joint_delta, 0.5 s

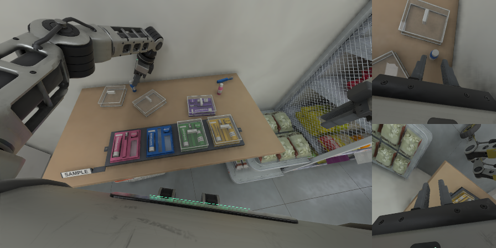R joints 100 88 -97 114 -82 85 141, 365 -377 137, 7 16 -98, -91 42 0, 21. L joints 88 14 -115 39 81 -94 129, 579 308 51, -12 56 -82, 98 22 0, 34. Torso joints 392. Base. Head 7 56. Camera 110 8 431, 55 7 -83, 12 -99 0

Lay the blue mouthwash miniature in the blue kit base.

L472508501491487527499500 B500500500
